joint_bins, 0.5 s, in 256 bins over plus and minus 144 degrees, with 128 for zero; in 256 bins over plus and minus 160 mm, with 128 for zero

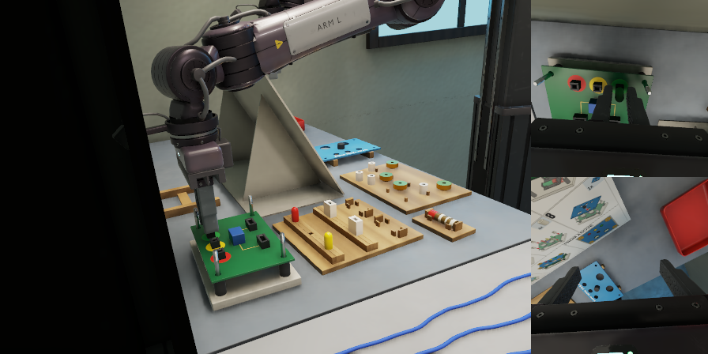R joints 0 -7 -9 106 -22 -108 31, 429 -111 212, 0 0 -100, 0 -100 0, 110. L joints 19 7 26 60 14 -81 -15, 494 440 68, -1 0 -100, 44 -90 0, 20. Torso joints 930. Base. Camera 334 938 322, 13 -93 -36, -99 -10 -9

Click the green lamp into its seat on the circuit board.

128 128 128 128 128 128 128 255 127 128 127 133 129 124 128 43 128 128 128 128
